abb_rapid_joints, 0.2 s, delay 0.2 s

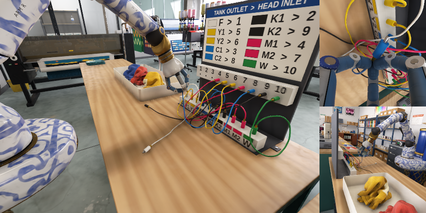R joints -12 37 -3 88 -26 35 75, 671 36 954, 41 -22 -89, 60 -67 44, 0, tips 0 -11 133, 9 5 132, -3 2 134. Torso joints 529. Base. Camera 288 -480 1190, 41 80 -44, 88 -47 -3
MoveAbsJ [-12.1,37.2,-2.9,88.3,-26.3,35.4,75.2], vmax, fine, tool0;
g_MoveTo 0.4;
Set_thumb [0.0,-11.1,133.2];
Set_index [8.8,4.9,132.1];
Set_middle [-2.5,2.4,133.9];
Set_torso [528.7];
Set_base [0.0,0.0,0.0];

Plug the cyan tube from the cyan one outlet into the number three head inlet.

MoveAbsJ [-7.3,35.9,4.6,91.4,-30.9,41.0,47.2], vmax, fine, tool0;
g_MoveTo 0.0;
Set_thumb [0.0,-4.7,128.8];
Set_index [1.6,1.1,127.0];
Set_middle [7.1,-4.4,125.7];
Set_base [0.1,0.2,0.0];
